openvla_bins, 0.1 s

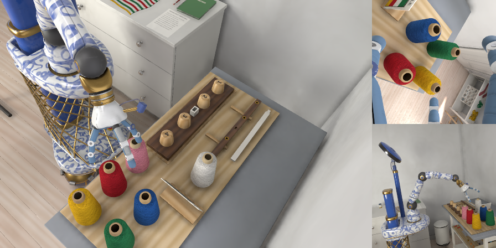R -178 79 786, 20 91 37, -46 42 -78, 142, tips 0 -82 147, 71 41 147, -71 41 147. Base. Camera 1794, 8 -57 -82

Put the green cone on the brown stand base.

126 138 119 130 161 137 255 128 128 128 128 128 128 128 128 128 128 128 128
